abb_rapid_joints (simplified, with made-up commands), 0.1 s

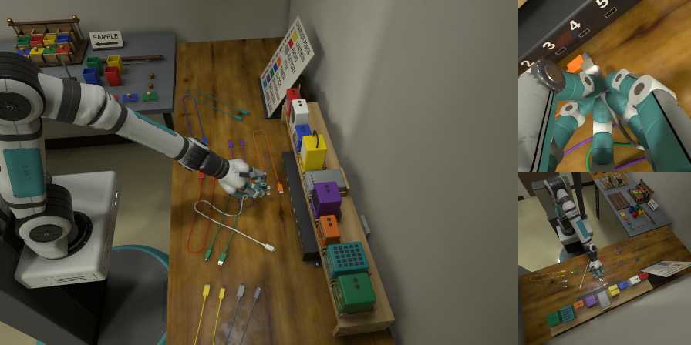R joints -16 9 132 -110 12 -58, 600 105 58, 70 0 -72, -72 -1 -70, 4, tips 0 -17 143, 14 -5 150, 6 4 145, -5 3 146, -13 -5 150. Torso joints 470. Base. Camera 514 -504 906, 8 62 -78, 99 -12 1
MoveAbsJ [-16.1,9.3,131.9,-110.3,12.1,-57.9], v10, fine, tool0;
g_MoveTo 3.9;
Set_thumb [0.0,-16.6,143.1];
Set_index [13.7,-5.0,149.7];
Set_middle [6.0,3.7,145.2];
Set_ring [-5.1,3.5,146.1];
Set_little [-12.8,-4.9,149.6];
Set_torso [470.5];
Set_base [0.0,0.0,0.0];

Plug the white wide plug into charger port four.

MoveAbsJ [-15.9,10.0,131.2,-109.3,11.8,-59.1], v40, fine, tool0;
g_MoveTo 1.8;
Set_thumb [0.0,-16.3,143.0];
Set_index [-6.3,2.2,137.7];
Set_middle [-3.0,-4.0,138.4];
Set_ring [3.9,-5.2,138.3];
Set_little [6.9,2.6,137.6];
Set_base [0.0,0.2,0.0];
